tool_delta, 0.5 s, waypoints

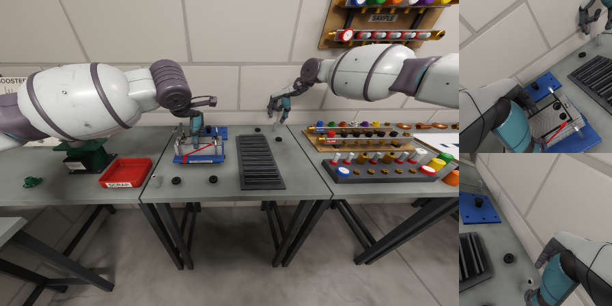R 240 327 727, -1 100 0, -58 0 82, 30, tips 21 24 153, 22 95 155, 8 55 93. L -123 315 502, -1 100 1, 2 1 -100, 53, tips 21 -21 153, 29 -94 154, 5 -94 155. Base. Head -1 37. Camera 1228, 0 61 79, 100 0 0

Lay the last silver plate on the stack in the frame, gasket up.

R500500519501499499491t500505500i500491500m500500500 L500500499500500500502t500501500i500499500m500499500 B500500500 E500500
